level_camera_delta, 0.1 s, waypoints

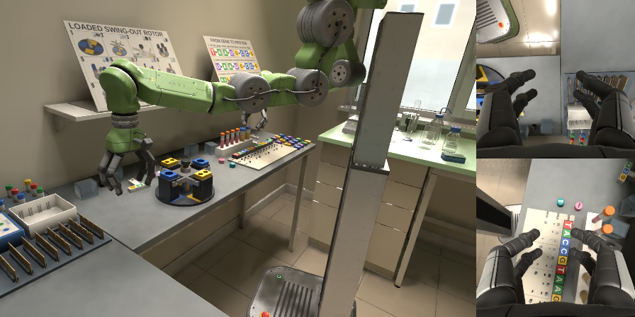R 94 360 1411, -22 84 -49, -91 0 41, 47, tips 19 -32 146, 18 31 146, -18 31 146, -18 -32 147. L -251 341 677, 1 100 0, -63 0 -78, 63, tips 18 39 146, 18 -40 146, -18 -40 147, -18 39 146. Base. Camera 527, 2 35 94, 100 -7 0

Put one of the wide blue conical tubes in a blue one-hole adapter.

R508499523499515501499t500501500i500500500m500500500r500501500 L500500499500500499501t500500500m500500500r500500500 B500500500
